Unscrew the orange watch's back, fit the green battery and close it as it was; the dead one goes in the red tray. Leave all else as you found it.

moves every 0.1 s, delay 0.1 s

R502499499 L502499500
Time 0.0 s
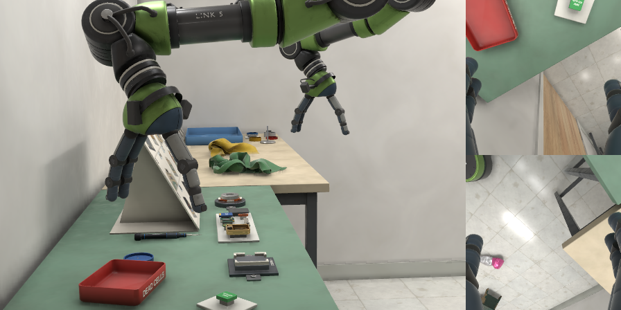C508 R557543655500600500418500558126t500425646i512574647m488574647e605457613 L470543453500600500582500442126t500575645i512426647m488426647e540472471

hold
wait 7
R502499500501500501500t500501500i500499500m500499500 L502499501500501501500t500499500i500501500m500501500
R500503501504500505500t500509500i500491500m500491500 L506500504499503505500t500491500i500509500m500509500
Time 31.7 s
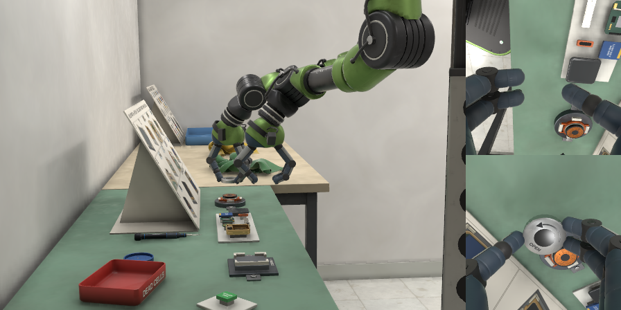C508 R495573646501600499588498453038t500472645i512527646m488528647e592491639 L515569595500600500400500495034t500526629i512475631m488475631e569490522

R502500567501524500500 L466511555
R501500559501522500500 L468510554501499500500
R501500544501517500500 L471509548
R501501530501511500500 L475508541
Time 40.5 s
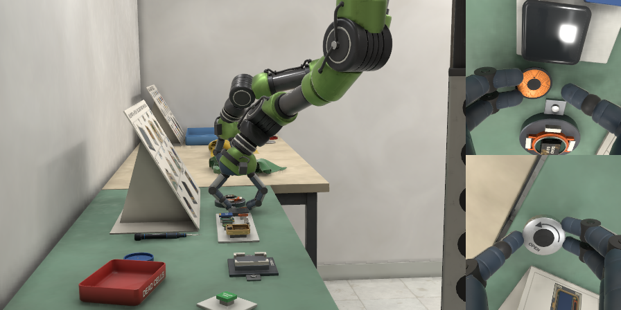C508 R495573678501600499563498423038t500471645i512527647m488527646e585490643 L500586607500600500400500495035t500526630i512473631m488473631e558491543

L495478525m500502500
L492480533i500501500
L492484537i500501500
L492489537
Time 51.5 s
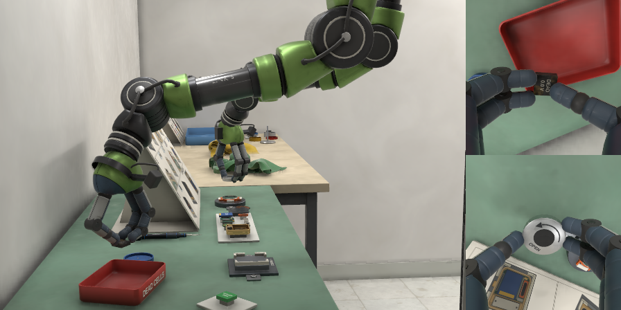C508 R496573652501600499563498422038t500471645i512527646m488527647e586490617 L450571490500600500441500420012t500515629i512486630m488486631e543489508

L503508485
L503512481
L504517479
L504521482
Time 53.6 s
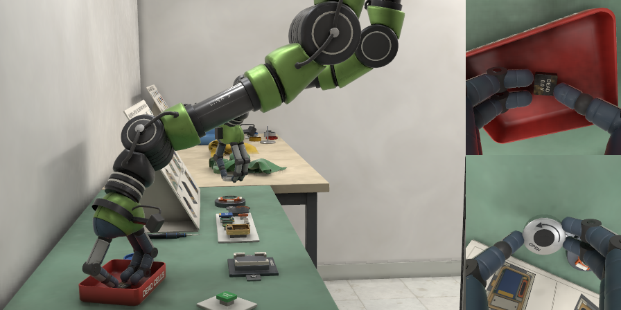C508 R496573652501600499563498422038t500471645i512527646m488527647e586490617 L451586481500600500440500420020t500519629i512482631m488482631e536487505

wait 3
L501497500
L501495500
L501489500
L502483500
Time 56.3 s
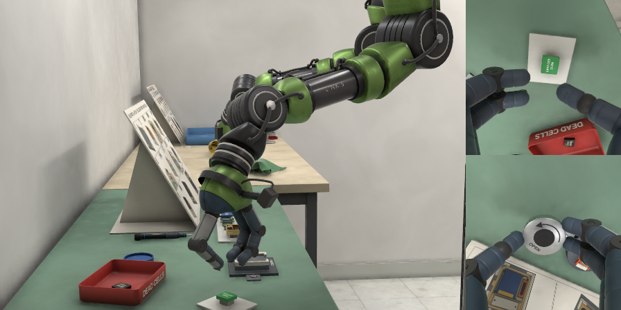C508 R496573652501600499563498422038t500471645i512527646m488527646e586490617 L494574464500600500432500426024t500521629i512480631m488480631e577490517

L500522495t500498499i500502499m500502499
L500524495t500500501i500501500m500501500
L501522496
L501515498
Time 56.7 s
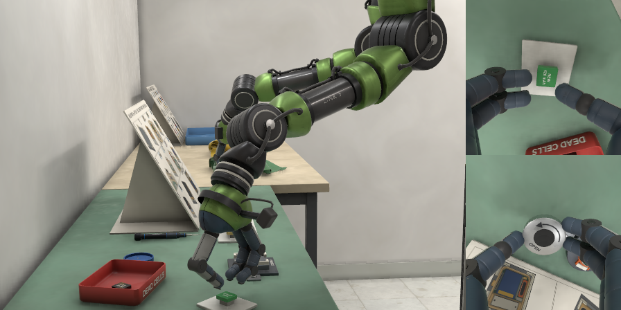C508 R496573652501600499563498422038t500471645i512527646m488527646e586490617 L494581463500600500432500427021t500520629i512481630m488481630e574490516

L501509499
hold
hold
hold
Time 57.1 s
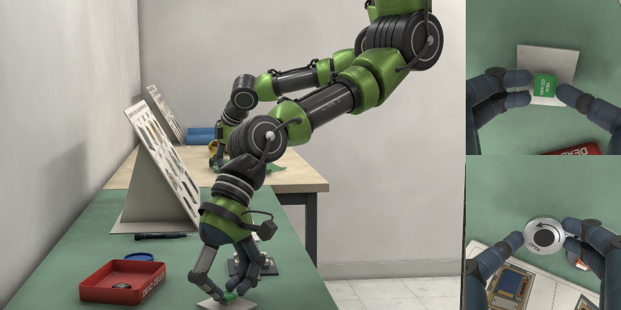C508 R496573652501600499563498422038t500471645i512527646m488527646e586490617 L494585462500600500432500427022t500520630i512481630m488481630e573491515

Lt500496500i500504500m500504500
Lt500495500i500505500m500505500
Lt500495500
Lt500499500i500505500m500502500
Lt500498499i500501500
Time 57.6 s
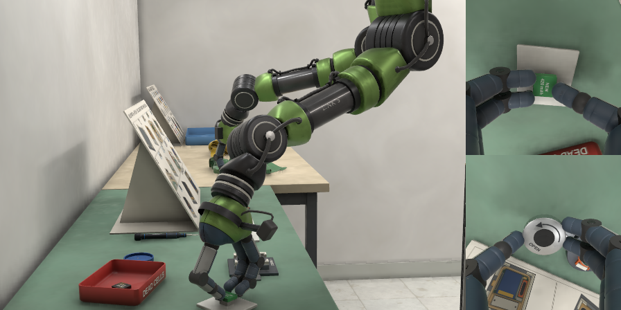C508 R496573652501600499563498422038t500471645i512527646m488527646e586490617 L494585462500600500432500427014t500516630i512485631m488485631e573491515

Lt500497498i500502499m500502499
Lt500496497
Lt500495497i500503498m500504498
Lt500495498i500504498
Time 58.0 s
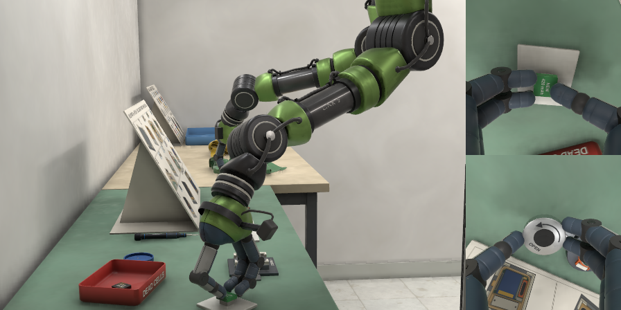C508 R496573652501600499563498422038t500471645i512527646m488527646e586490617 L494585463500600500432500427012t500515628i512486631m488485630e573491515

hold
hold
hold
hold
L501499500
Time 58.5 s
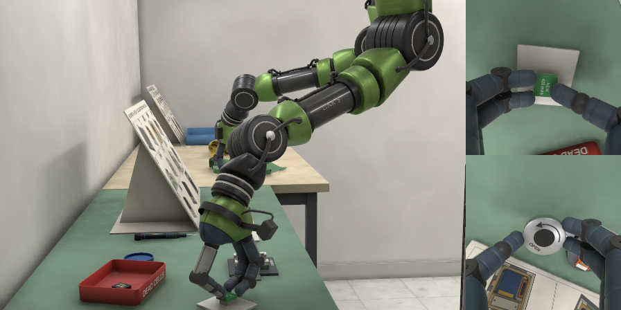C508 R496573652501600499563498422038t500471645i512527646m488527646e586490617 L494584463500600500432500427012t500515629i512486631m488485630e573491515

L501496500
L501492500
L500487500
L500487500
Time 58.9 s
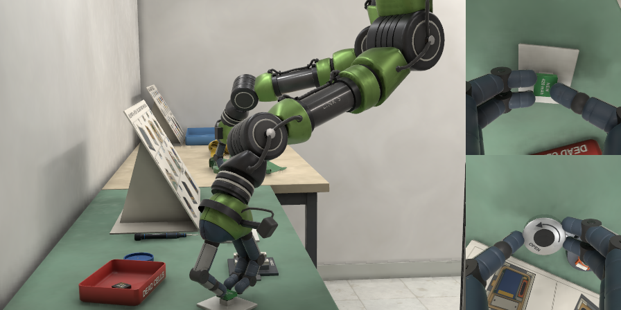C508 R496573652501600499563498422038t500471645i512527646m488527646e586490617 L494583463500600500432500427012t500515629i512486631m488485630e573491515

L501489500
L501493500
hold
hold
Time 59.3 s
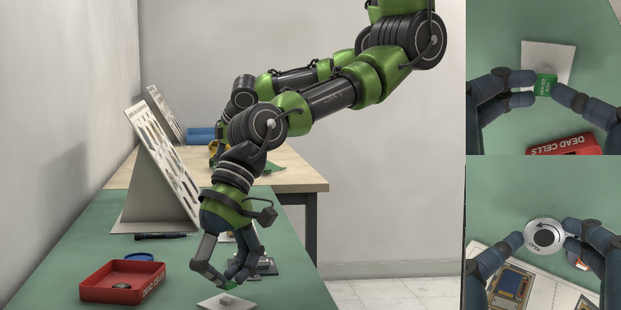C508 R496573652501600499563498422038t500471645i512527646m488527646e586490617 L494580463500600500432500427012t500515629i512486631m488485630e574490516

hold
L501496505500501500500
L501492512500502500500
L501486525500504500500
L502483538500506500500
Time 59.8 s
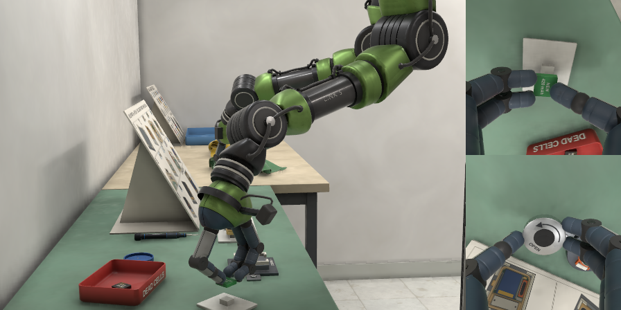C508 R496573652501600499563498422038t500471645i512527646m488527646e586490617 L494579464500600500431500428012t500515629i512486631m488485630e576490516

L502483553501509501500
L502486563501510500500
L502490570501511500500
L502495573501512500500
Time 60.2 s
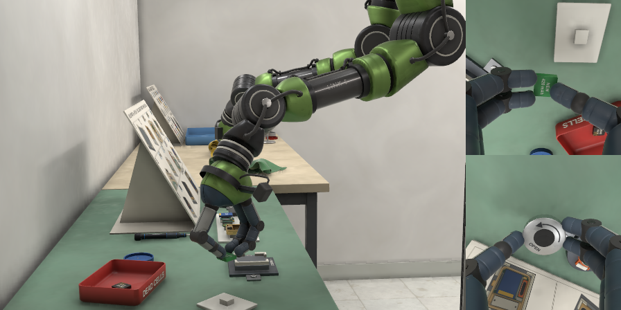C508 R496573652501600499563498422038t500471645i512527646m488527646e586490617 L494573480500600500425500434012t500515629i512486631m488485630e585488516

L502498575501512501500
L502500575501512500500
L502500575501512500500
L502500575501512500500
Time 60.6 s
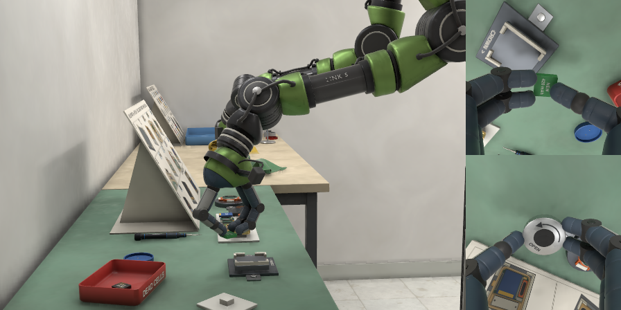C508 R496573652501600499563498422038t500471645i512527646m488527646e586490617 L495572505500600499416500445012t500515629i512486631m488485630e590487506

L502500576501512500500
L502499576501512500500
L502499576501512500500
L501499576502513500500
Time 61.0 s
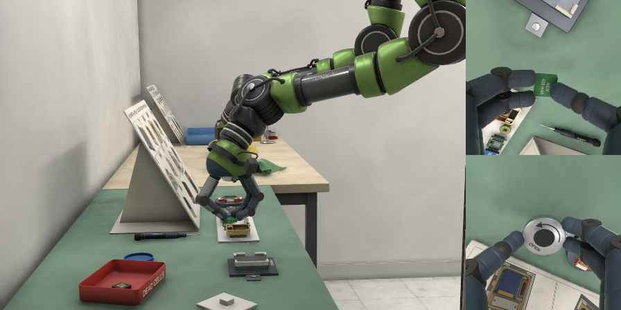C508 R496573652501600499563498422038t500471645i512527646m488527646e586490617 L495572530500600499410499457012t500515629i512486631m488486630e583489498

L502500576502513499500
L502500576501512499500
L502499577501512499500
L502499577501512499500
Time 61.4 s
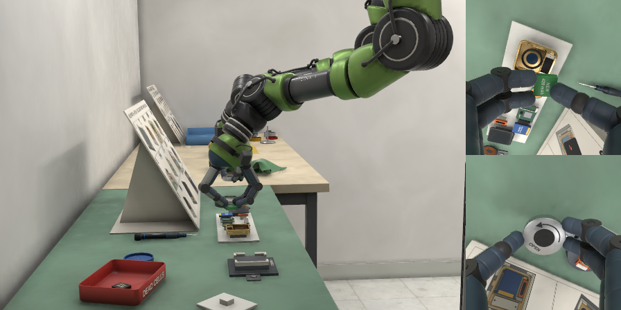C508 R496573652501600499563498422038t500471645i512527646m488527646e586490617 L496572555499600500404499471012t500515629i512486631m488486630e571491502

L502499576501512499500
L502499574501512500500
L502498568501511500500
L502498560501510500500
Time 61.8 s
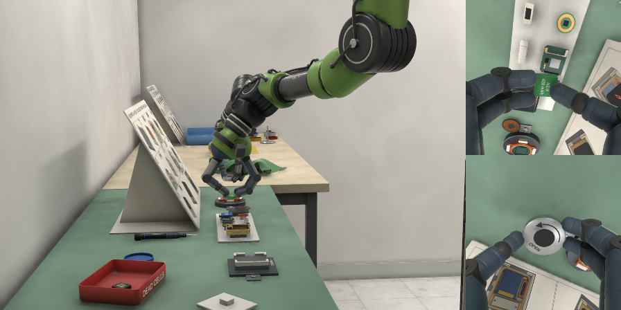C508 R496573652501600499563498422038t500471645i512527646m488527646e586490617 L496572581500600500401500485012t500515629i512486631m488486630e559491515

L501498545501507500500
L501499530501505500500
L501499516
hold
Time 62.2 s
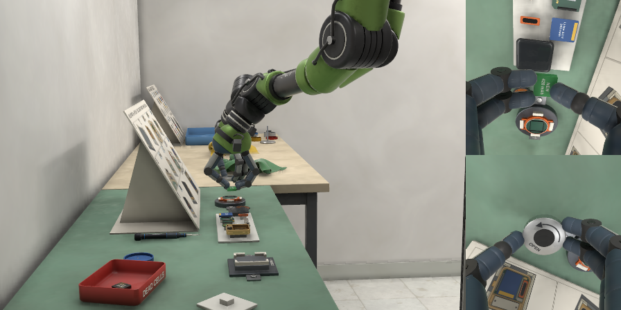C508 R496573652501600499563498422038t500471645i512527646m488527646e586490617 L497572599500600500400500494012t500515629i512486631m488486630e554489527

hold
hold
hold
hold
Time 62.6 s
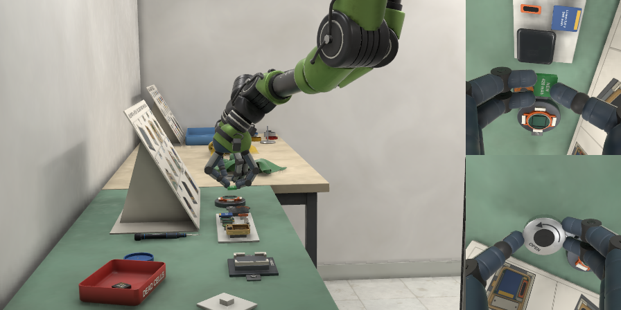C508 R496573652501600499563498422038t500471645i512527646m488527646e586490617 L497572601500600501400500495012t500515629i512486631m488486630e553489529

L500500498
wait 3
B500499500
B503492500
L501499499 B509478501
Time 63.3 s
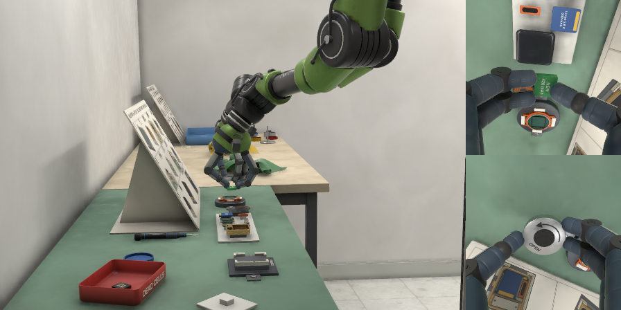C508 R496573652501600499563498422038t500471645i512527646m488527646e586490617 L497572600500600501400500495012t500515629i512486631m488486630e553489529

B515464501
B518455501
B519454501
L501500503499500500500 B516459501
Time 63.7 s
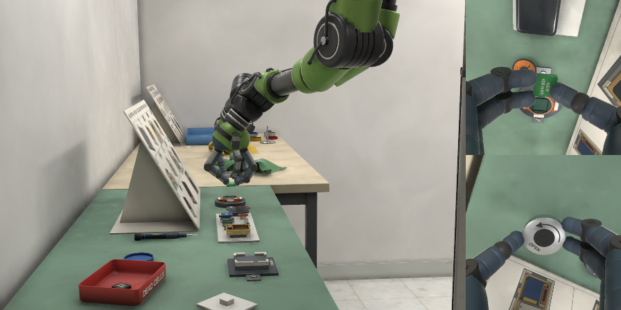C508 R496573665501600500563499423038t500471645i512527646m488527646e585490631 L496572613500600501400500495012t500515629i512486631m488486630e553489543

B511471501
B505486500
hold
hold
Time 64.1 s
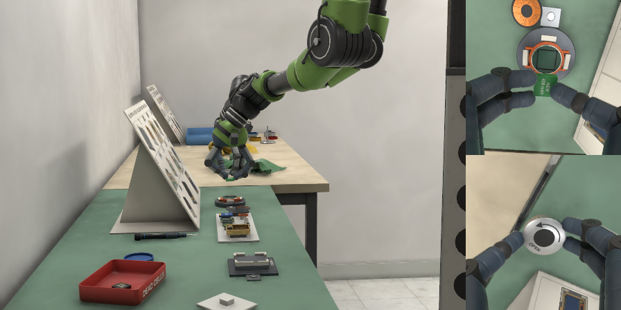C508 R495574681501600498563498423038t500471645i512527646m488527646e585490645 L496572630500600499400500495012t500515629i512486631m488486630e553489556

Lt500494497i500503499
hold
hold
hold
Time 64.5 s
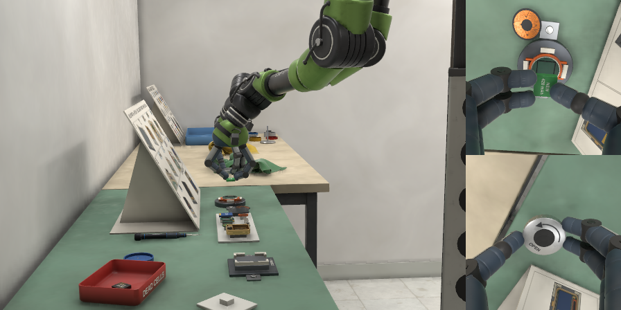C508 R495573678501600500563499423038t500471645i512527646m488527646e585490645 L496572626500600501400500495012t500515629i512485631m488485631e553489556

hold
hold
L501499496
hold
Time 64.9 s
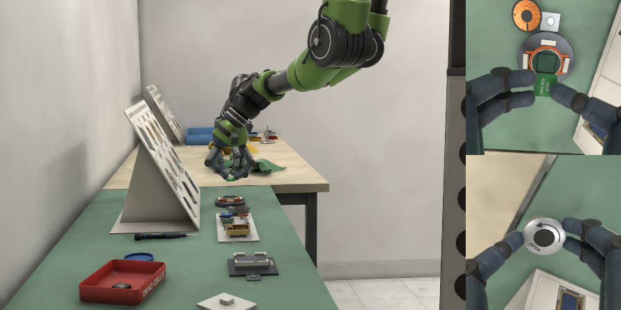C508 R495574680501600499563498423038t500471645i512527646m488527646e585490645 L496572628500600500400500495012t500515629i512485631m488485631e553489556

hold
hold
L501503500
L501506499
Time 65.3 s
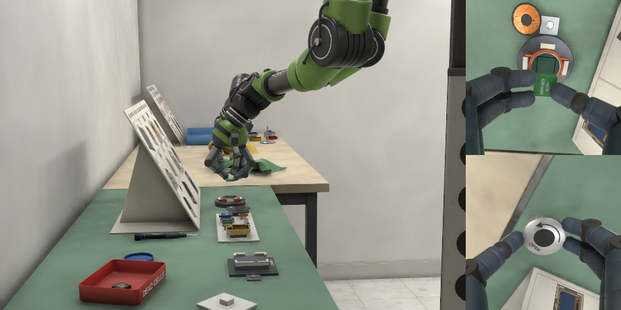C508 R495573679501600499563498423038t500471645i512527646m488527646e585490645 L496572628500600500400500495012t500515629i512485631m488485631e553489556

L501511498
L500515498
L500518498500501500500
L500517499
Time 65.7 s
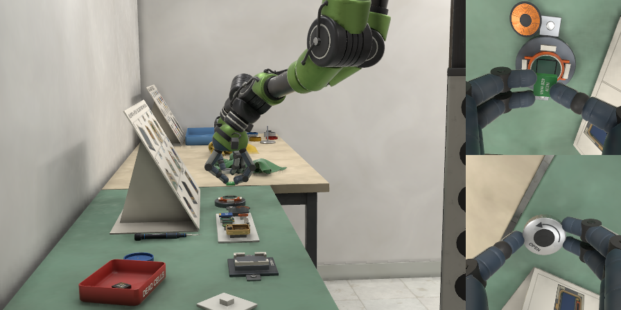C508 R495573679501600499563498423038t500471645i512527646m488527646e585490645 L496575627500600500400500495012t500515629i512485631m488485631e552488557

L500513499
L500508499
R501499499 L500504499
hold
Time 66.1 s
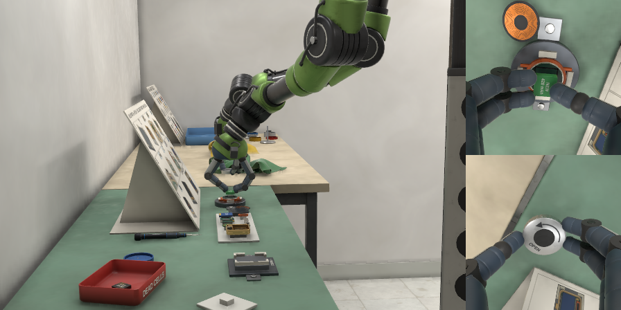C508 R495573679501600499563498423038t500471645i512527646m488527646e585490645 L496581627500600500400500496012t500515629i512485631m488485631e551488559

L501500499
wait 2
L501500500
L501501500
L500502499
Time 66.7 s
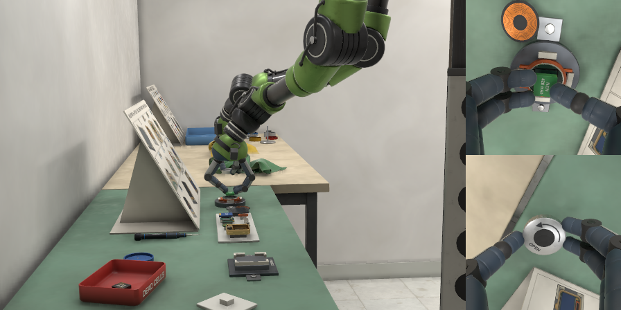C508 R495573679501600499563498423038t500471645i512527646m488527646e585490645 L496581627500600500400500496012t500515629i512485631m488485631e551488559

L500503499
L500504499500499500500
L501504499
L501503499
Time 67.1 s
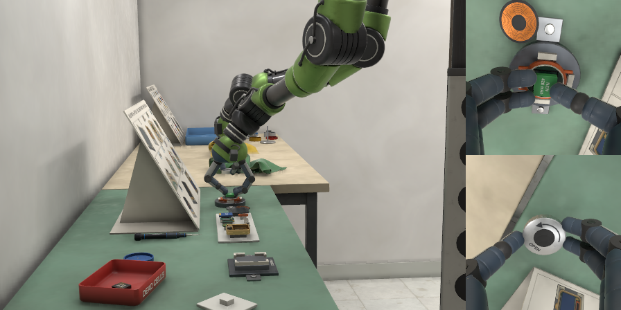C508 R495573679501600499563498423038t500471645i512527646m488527646e585490645 L496582627500600500400500496012t500515629i512485631m488485631e550487560

L501502499
hold
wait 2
Lt500497498i500502499m500502499
Lt500499500i500501500m500501500
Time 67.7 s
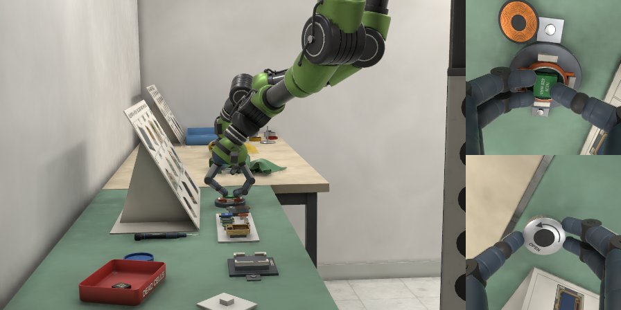C508 R495573679501600499563498423038t500471645i512527646m488527646e585490645 L496583627500600500400500495012t500515629i512485631m488485631e550487561

Lt500502500i500498500m500498500
Lt500503500i500497500m500497500
hold
hold
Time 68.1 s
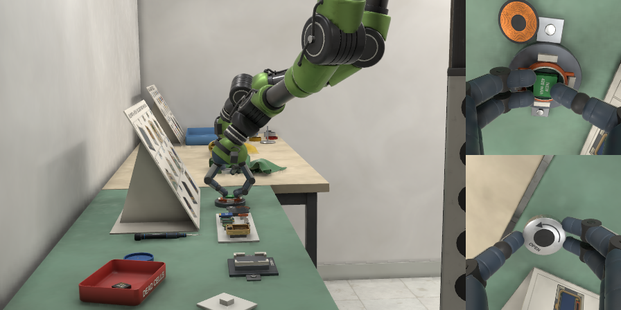C508 R495573679501600499563498423038t500471645i512527646m488527646e585490645 L496583627500600500400500495014t500516629i512484631m488484631e550487561

Lt500501500
hold
hold
Lt500501501
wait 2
L501497499
L501493499
L501489499
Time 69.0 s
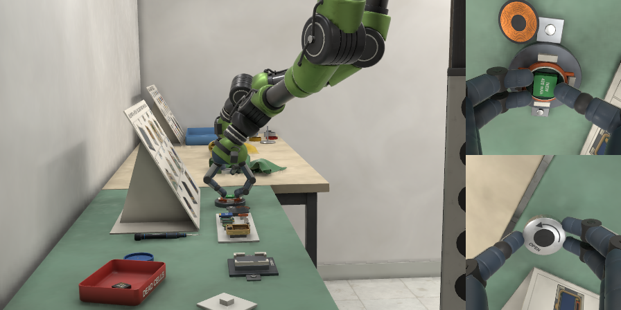C508 R495573679501600499563498423038t500471645i512527646m488527646e585490645 L496583627500600500400500495019t500518630i512482631m488482631e550487561

L501485499
L501485499
L501487500
L500491499
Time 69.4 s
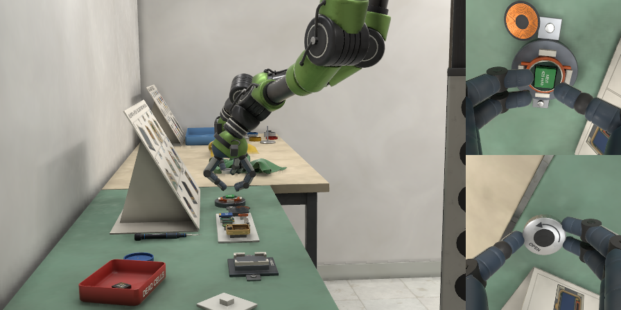C508 R495573679501600499563498423038t500471645i512527646m488527646e585490645 L496578627500600500400500495019t500518630i512482631m488482631e551488559

hold
hold
L501499500
hold
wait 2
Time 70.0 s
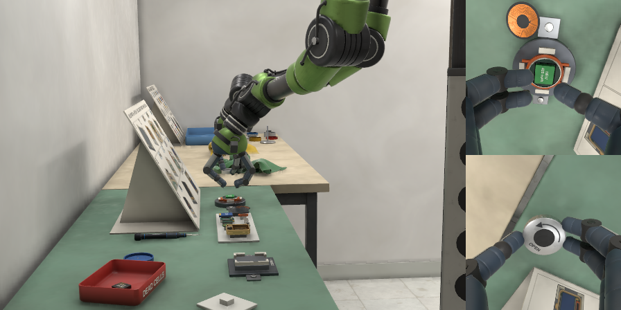C508 R495573679501600499563498423038t500471645i512527646m488527646e585490645 L496577627500600500400500495019t500518630i512482631m488482631e551488558

L501500496t500504500i500496500m500496500
L502500491t500508500i500492500m500492500
L504501483
L506502476
L509504468
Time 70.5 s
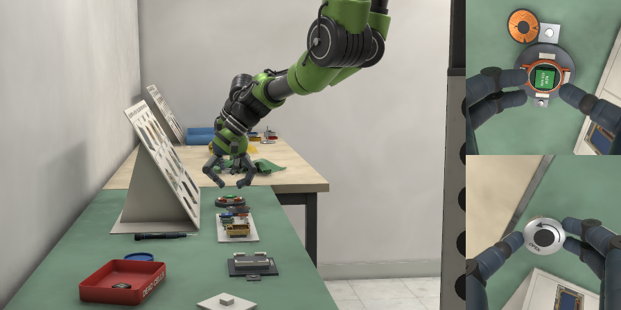C508 R495573679501600499563498423038t500471645i512527646m488527646e585490645 L496577625500600500400500495031t500525630i512477631m488476631e552489556

L510506463
L509507463
L508506467500499500500
L506505476
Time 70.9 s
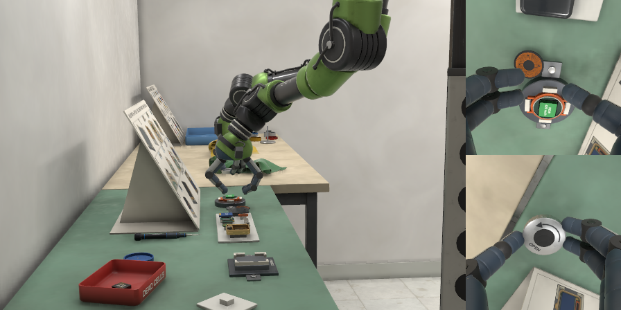C508 R495573679501600499563498423038t500471645i512527646m488527646e585490645 L499579614500600500400500495035t500526630i512475631m488474631e557491546

L505504484
L503502491
hold
L501500498
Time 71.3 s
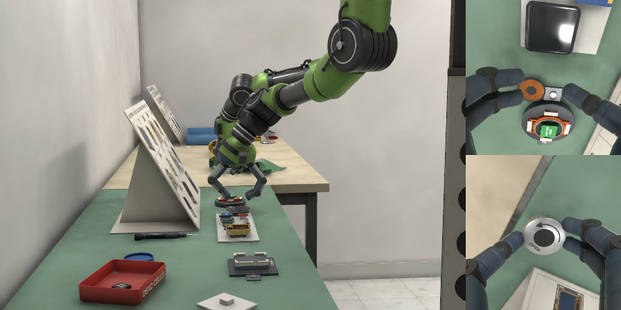C508 R495573679501600499563498423038t500471645i512527646m488527646e585490645 L500580607500600500400500494035t500526630i512474631m488474631e560491541

hold
hold
L502500504
L503499509
L505499515
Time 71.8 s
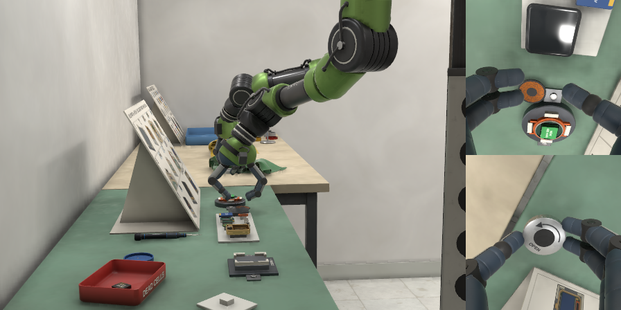C508 R495573679501600499563498423038t500471645i512527646m488527646e585490645 L501581607500600500400500494035t500526630i512474631m488474631e560491541

L506499517
L506499517
L506500514
L504499509
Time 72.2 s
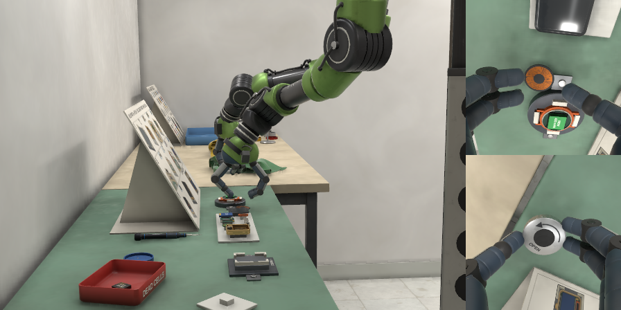C508 R495573679501600499563498423038t500471645i512527646m488527646e585490645 L502581613500600500400500494035t500526630i512474631m488474631e559491544

hold
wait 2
L500502500
L500506499
L500511499
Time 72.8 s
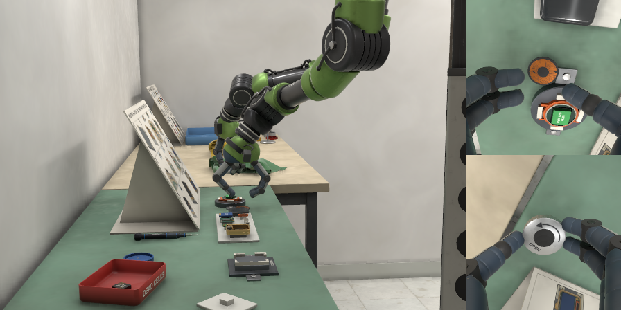C508 R495573679501600499563498423038t500471645i512527646m488527646e585490645 L503581615500600500400500494035t500526630i512474631m488474631e558491546

L500515499
L501516499
L501514499
L501510499
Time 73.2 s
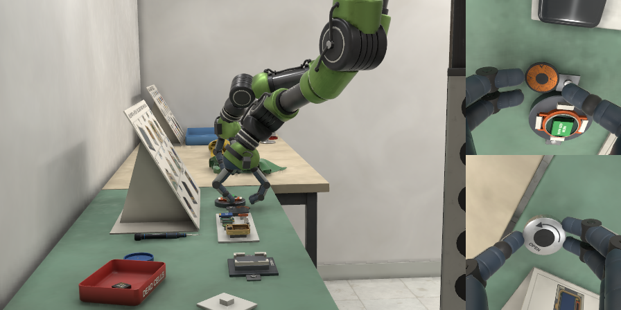C508 R495573679501600499563498423038t500471645i512527646m488527646e585490645 L503585615500600500400500494035t500526630i512474631m488474631e557490548

L501506499
hold
Lt500502502
hold
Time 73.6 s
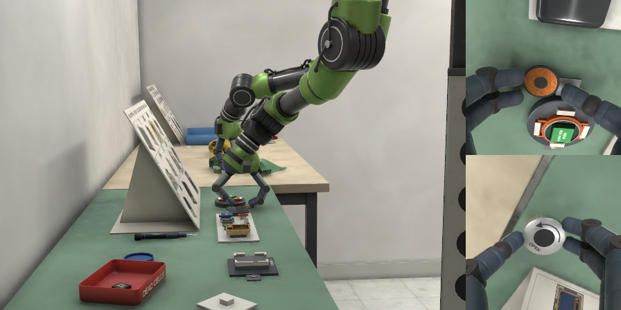C508 R495573679501600499563498423038t500471645i512527646m488527646e585490645 L502587615499600500400499494034t500525628i512474631m488474631e556490549

hold
Lt500497502i500506500m500505500
hold
Lm500505500
Lt500497502i500506500m500505500
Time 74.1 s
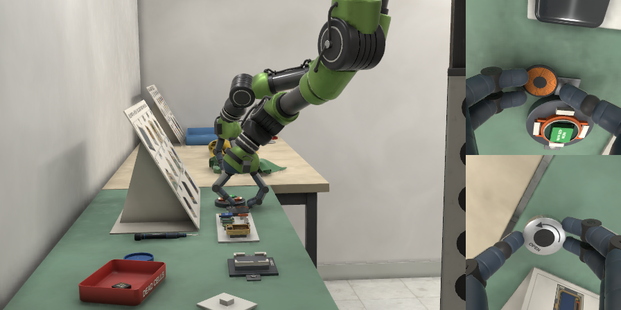C508 R495573679501600499563498423038t500471645i512527646m488527646e585490645 L502587615499600500400499494028t500523628i512479631m488478631e556490549

Lt500497502i500506500m500505500
Lt500497502m500505500
Lt500497502i500506500m500505500
Lt500502501i500506500m500505500
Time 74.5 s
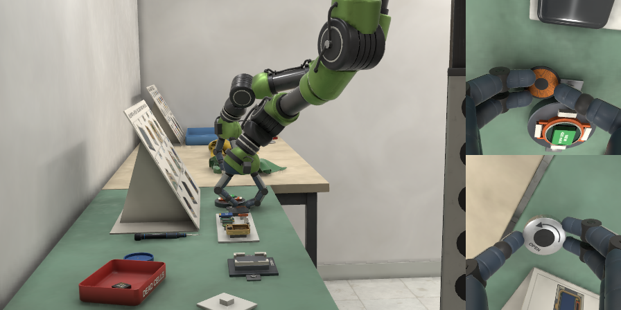C508 R495573679501600499563498423038t500471645i512527646m488527646e585490645 L503587615499600500400499494017t500518629i512485631m488483631e556490549

Li500506500m500505500
Lt500503501i500506500m500505500
Li500505500m500505500
Li500505500m500505500
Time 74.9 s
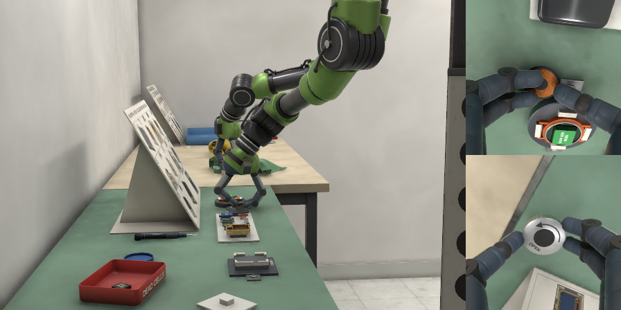C508 R495573679501600499563498423038t500471645i512527646m488527646e585490645 L503588615500600500400500494011t500518628i512492631m488489631e556490549

Lm500505500
Lt500501501i500501500m500501500
Lt500498500i500501499m500501499
Lt500497500i500502499m500501499
hold
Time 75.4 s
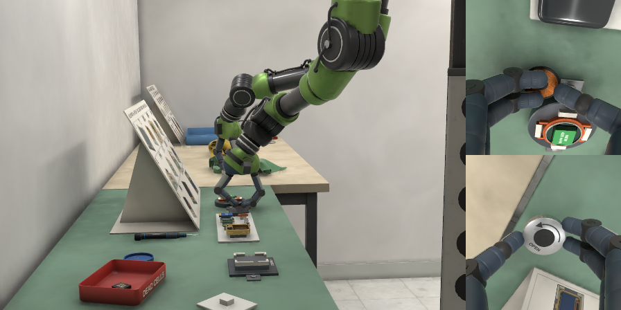C508 R495573679501600499563498423038t500471645i512527646m488527646e585490645 L503588615500600500400500494007t500518628i512495630m488493630e556490549

Lt500498500
Lt500499500i500502499m500502499
Lt500499500
hold
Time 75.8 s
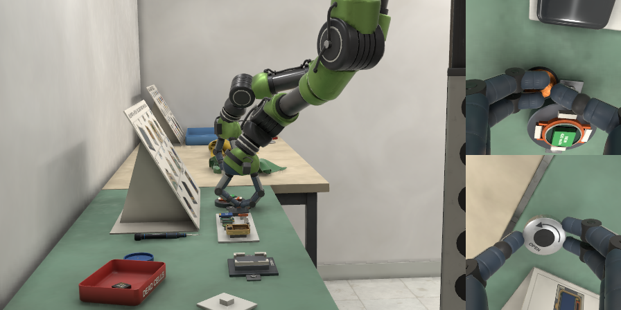C508 R495573679501600499563498423038t500471645i512527646m488527646e585490645 L503588615500600500400500494002t500515628i512497629m488494630e556490549

Li500501500m500501500
Lt500499500
L501499499
L501497499m500501500
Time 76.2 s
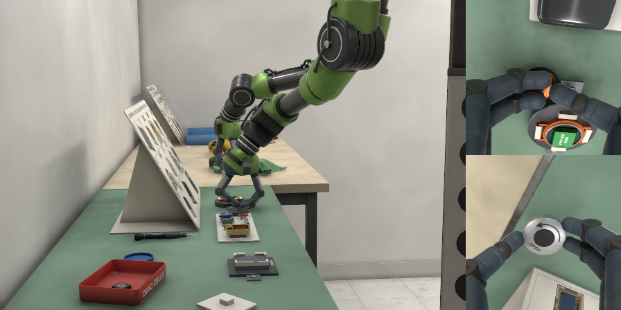C508 R495573679501600499563498423038t500471645i512527646m488527646e585490645 L503588615500600500400500494000t500514627i512498629m488496629e556490549

L501493500
L500490500
L500490500t500502502i500497501m500499501
L501494499t500498502
